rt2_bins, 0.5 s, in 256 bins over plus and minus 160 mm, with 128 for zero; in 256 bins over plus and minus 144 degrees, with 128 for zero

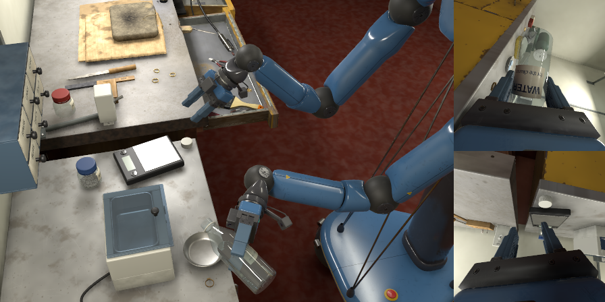R 704 -198 960, 74 1 -67, -25 93 -25, 48. L 692 301 941, 47 88 -8, -5 11 99, 63. Camera 842 880 1854, -16 -70 -70, -98 22 0

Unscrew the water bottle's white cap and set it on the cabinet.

0 125 125 130 128 126 128 124 121 148 125 131 129 130 98
